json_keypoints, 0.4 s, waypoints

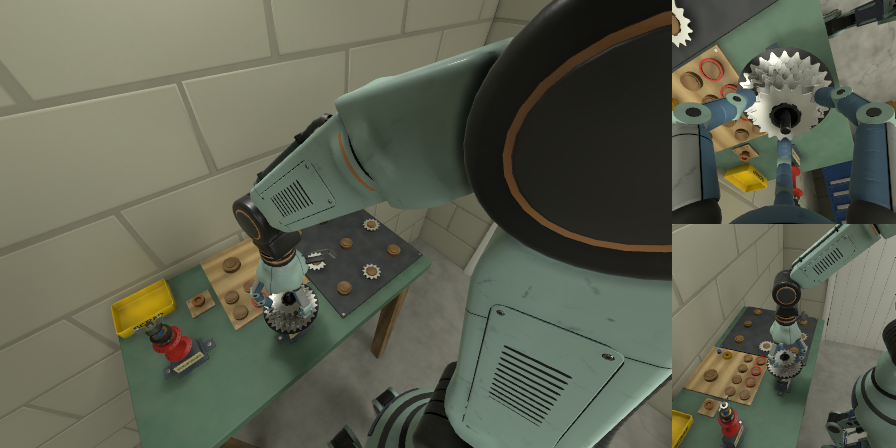R 322 86 142, 1 1 -100, -62 79 0, 69, tips 0 -41 147, 38 22 147, -38 22 147. Base. Camera 39 163 645, 57 -40 -71, -58 -82 0
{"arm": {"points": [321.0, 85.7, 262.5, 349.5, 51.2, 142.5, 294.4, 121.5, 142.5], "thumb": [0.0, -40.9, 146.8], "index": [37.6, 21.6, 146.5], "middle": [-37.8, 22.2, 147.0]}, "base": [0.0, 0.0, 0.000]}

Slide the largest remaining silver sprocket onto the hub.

{"arm": {"points": [320.5, 84.9, 256.7, 344.6, 56.2, 136.7, 298.5, 115.0, 136.6], "thumb": [0.0, -36.7, 146.7], "index": [32.7, 18.7, 145.8], "middle": [-33.8, 19.7, 146.6]}}
